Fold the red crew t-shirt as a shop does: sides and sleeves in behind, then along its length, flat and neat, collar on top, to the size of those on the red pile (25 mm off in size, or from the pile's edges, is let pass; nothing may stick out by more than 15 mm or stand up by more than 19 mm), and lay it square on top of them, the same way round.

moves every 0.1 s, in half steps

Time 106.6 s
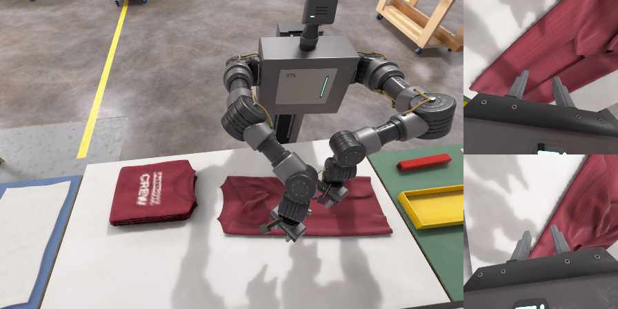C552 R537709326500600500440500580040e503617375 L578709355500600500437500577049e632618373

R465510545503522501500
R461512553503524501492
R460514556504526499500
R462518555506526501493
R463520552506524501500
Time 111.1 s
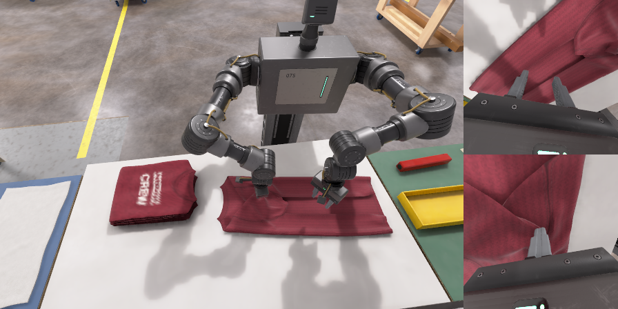C552 R522736385501597526484475595000e471637378 L578709355500600500437500577049e632618373

R490498531
R487498531498500501500
R486496529496500501500
R486492526493500500500
R487486521490500500500
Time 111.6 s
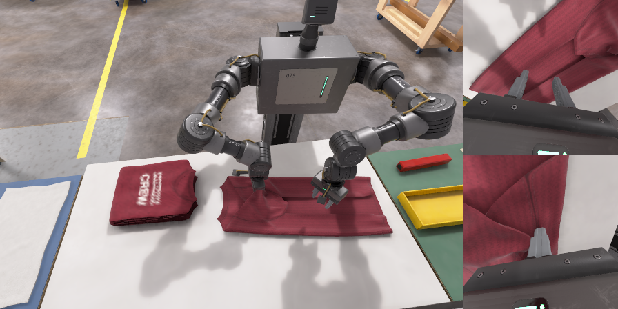C552 R519736392500597523484477596000e466637380 L578709355500600500437500577049e632618373

R490484509490500500500
R492482503491500501500
R494478502491500501500
R496474501491500501500
R496470501490500500500
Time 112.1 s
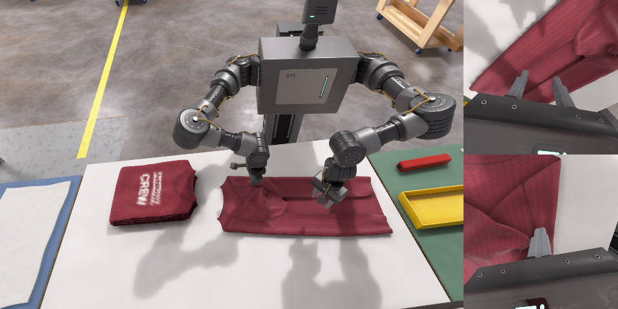C552 R517732394500599516484484597000e464633381 L578709355500600500437500577049e632618373

R497470499491500501500
R498470501493500500500
R500474500496500501500
R500480500496500501500
R498488501
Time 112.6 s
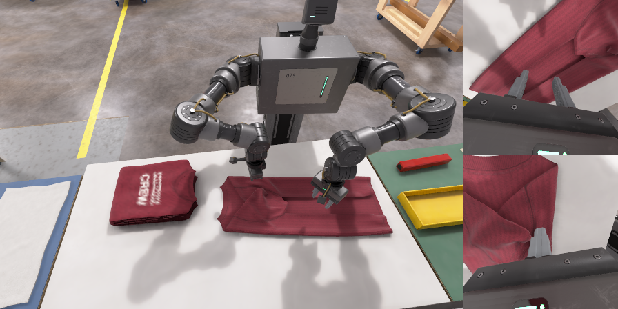C552 R516724394500600509484491598000e463627382 L578709355500600500437500577049e632618373

R500494500
R500498500
hold
hold
R500496500e503490501
R501492497500500500510
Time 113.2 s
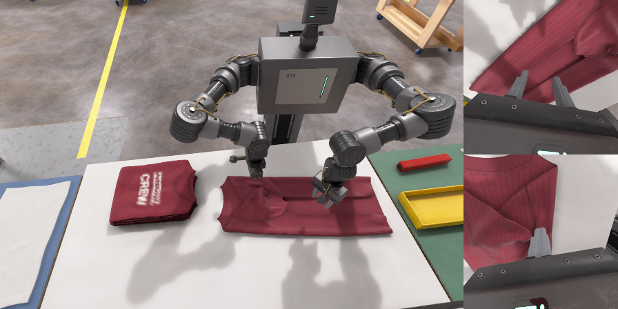C552 R516724394500600509484491598000e463626382 L578709355500600500437500577049e632618373

R500486490499498498506
R500480483499498498508
R501474473499496498500
R503470464500494500504
R506468452498488501500
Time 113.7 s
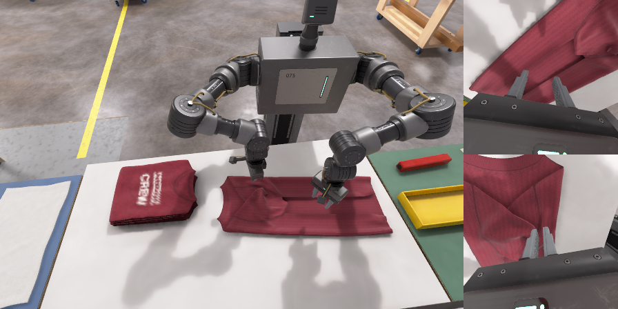C552 R516719389501600508482492598011e462621384 L578709355500600500437500577049e632618373

R509470446497486499506
R514474438497484499500
R513478433496482498505
R515480425496480498500e524484493
R515484422494480499506e530482492
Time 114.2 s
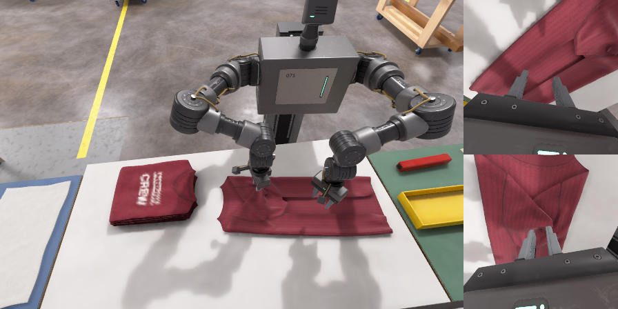C552 R519713376500600507470494595022e466617383 L578709355500600500437500577049e632618373

R518486420496478501500
R522488418496478501506
R525488416496478498500
R525492416494478499505
R525494416494480499500
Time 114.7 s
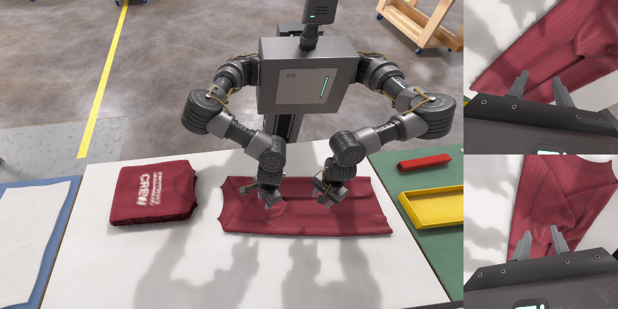C552 R524710356500600504453497588039e476615380 L578709355500600500437500577049e632618373

R529496415496480501505
R532496416497482499500
R534496419496484501504e576502485
R535498423496488501500e578506486
R535498430496490501500e577510489
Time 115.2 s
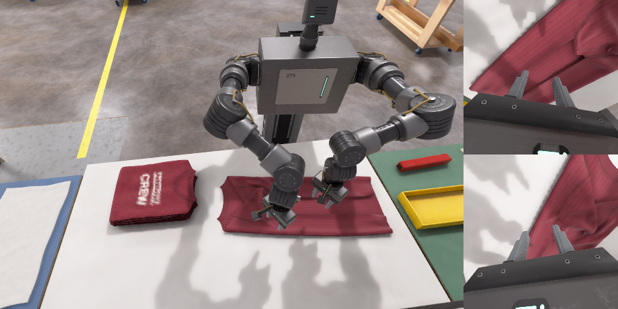C552 R533709334500600501439499579048e493616376 L578709355500600500437500577049e632618373

R531500443e567516491
R525500454e559514494
R519500470499498498500
R511500481499498498503
R506500491
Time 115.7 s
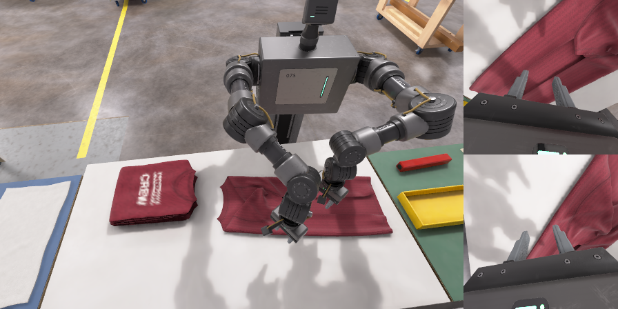C552 R538709324500600500437500577048e506619374 L578709355500600500437500577049e632618373

hold
hold
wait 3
B500500498
B500500492
B500500482
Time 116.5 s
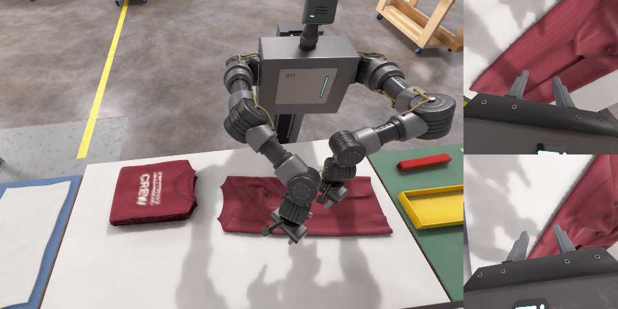C552 R538709324501600500437500578051e506619375 L577709355500600500437500577049e631618372

B500500472
R496500501 L496500501 B500500462
R494498502 B500500454
L497500502500502500500 B500500446
B500500439
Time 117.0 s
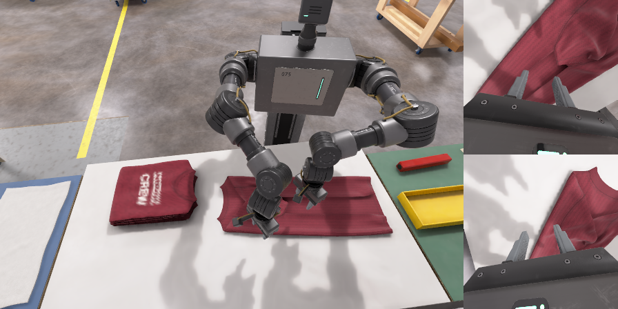C552 R518709329501600500447500585051e490619385 L561709355500600500447500585049e615618365

B500500432
R498500501500502500500 B500500427
B500500421
L498498501 B500500417
R499500503 B500500416
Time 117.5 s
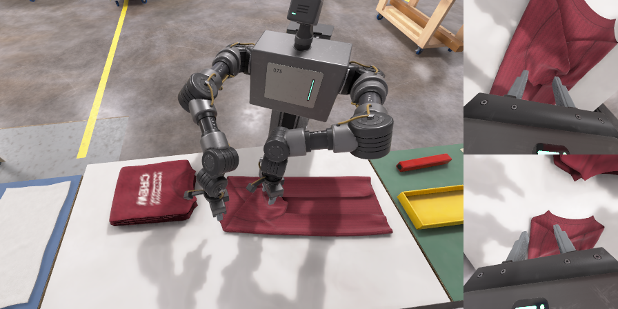C552 R476709349501600500474500597051e467619409 L525709363500600500474500597049e582618357

B500500414
L500500500 B500500414
L500500500 B500500414
B500500418
B500500420
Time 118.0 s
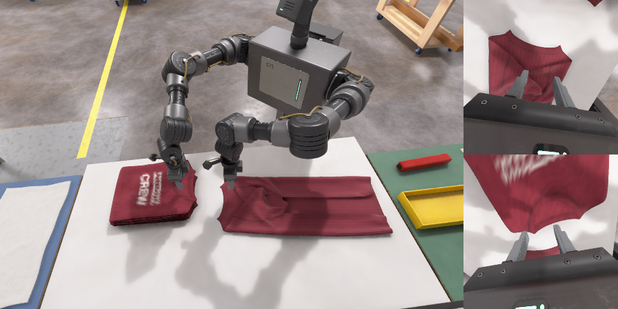C552 R440709384501600500504500600051e449619443 L490709382500600500504500600049e543618359

B500500424
B500500430
B500500436
B500500442
L502500499 B500500451
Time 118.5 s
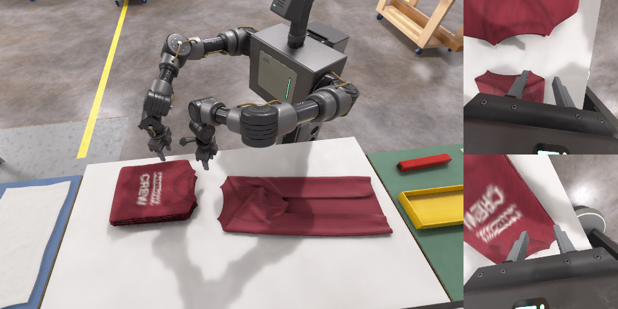C552 R419709419501600499529500596051e443619474 L467709404501600500529500596049e513618369

R501498497 B500500460
R502498496 L503500498 B500500468
R502500496501498502500 B500500478
B500500488
R502500496 L502500496
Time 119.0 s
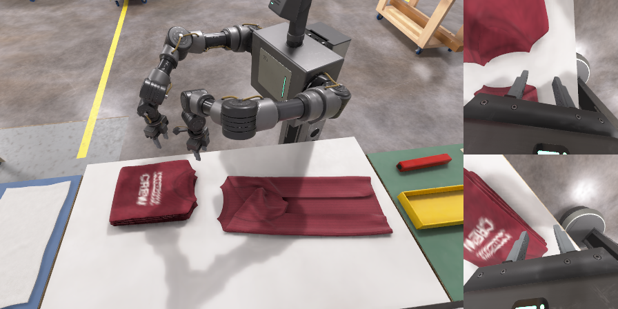C552 R413709434500600500538500593051e443619487 L460709415500600500538500592049e501618375

hold
B502500500
B503500500
L498500501500498500500 B505500500
B506500501
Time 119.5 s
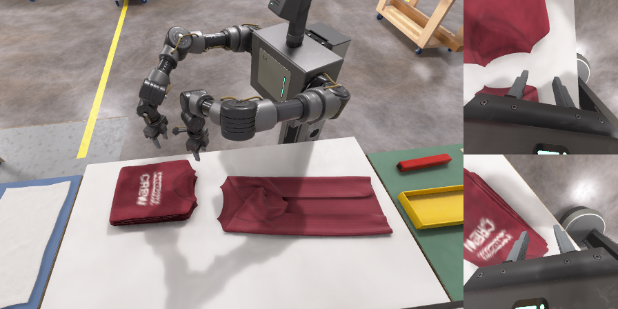C552 R413709433500600500538500593051e442619486 L459709414500600500538500592049e500618375

B507500501
B507500500
B508500500
B509500500
B510500500
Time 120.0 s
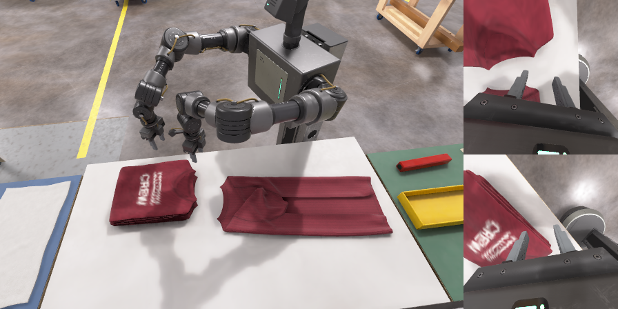C552 R409708431500600500538500593051e439619484 L456709412500600500538500593049e497618373

B510500500
B510500500
B511500500
B512500500
B511500500
